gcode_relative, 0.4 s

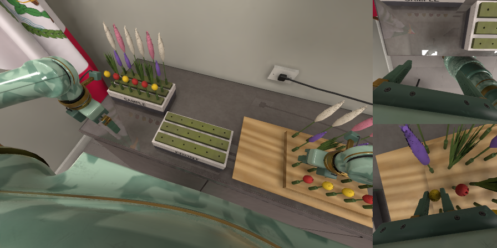R 398 -344 110, 35 -1 -94, -3 -100 0, 27. L 276 373 203, 6 -1 -100, -24 -97 0, 110. Base. Camera 114 21 639, 48 16 -86, 31 -95 0

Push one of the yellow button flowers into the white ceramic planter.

T1 G91 G1 X-1.4 Y8.4 Z51.0 A-0.1 B0.4 C1.5 S21.9
